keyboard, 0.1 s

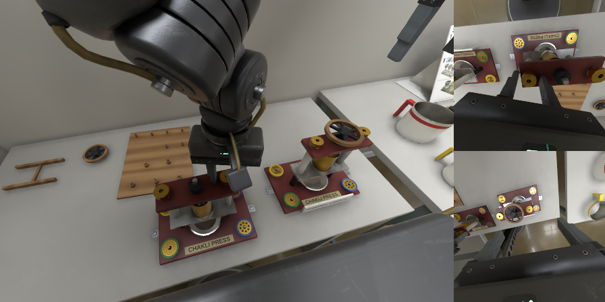R 339 129 327, 0 100 0, 97 0 24, 110. L 0 317 189, 0 100 0, -100 0 6, 42. Base. Camera 538, 0 78 63, 100 0 0

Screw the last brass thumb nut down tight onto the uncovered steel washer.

-
